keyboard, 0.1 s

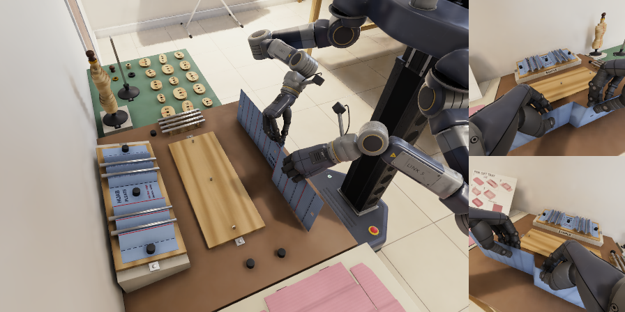R 138 652 664, 12 88 -47, -90 -11 -43, 0, tips 15 39 124, 21 51 126, 4 52 124, -12 51 121, -28 48 109. L 160 656 558, -26 88 41, 93 11 36, 10, tips 16 -34 124, 22 -61 127, 3 -58 124, -12 -55 121, -27 -58 109. Base. Camera 790, -1 74 67, 100 1 0

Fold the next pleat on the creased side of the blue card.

R> thumb 0 -1 0 index 1 1 0 L> d4 s7 q1 z6 thumb 0 -1 0
